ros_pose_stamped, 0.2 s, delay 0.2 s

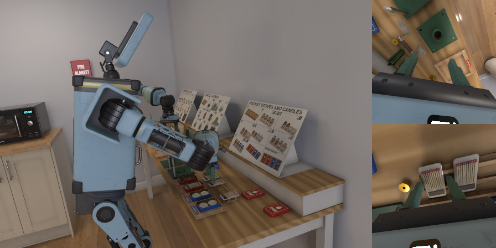R 436 -57 826, 0 0 -100, -1 -100 0, 54. L 344 294 988, 0 -1 -100, -70 71 0, 67. Base. Camera -11 -1135 1386, 30 93 -23, 94 -33 -10
right_pose: {position: {x: 0.4356, y: -0.0570, z: 0.8255}, orientation: {x: 1.000, y: -0.004, z: -0.001, w: 0.002}}
right_gripper: {position: 0.0540}
left_pose: {position: {x: 0.3444, y: 0.2940, z: 0.9879}, orientation: {x: 0.380, y: -0.925, z: 0.003, w: 0.002}}
left_gripper: {position: 0.0672}
base: {forward: 0.0000, left: 0.0000, turn_left: 0.000}

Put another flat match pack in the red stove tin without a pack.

right_pose: {position: {x: 0.4353, y: -0.0573, z: 0.8249}, orientation: {x: 1.000, y: -0.004, z: -0.001, w: 0.002}}
right_gripper: {position: 0.0410}
left_pose: {position: {x: 0.3444, y: 0.2941, z: 0.9878}, orientation: {x: 0.380, y: -0.925, z: 0.003, w: 0.002}}
base: {forward: 0.0000, left: -0.0001, turn_left: 0.000}
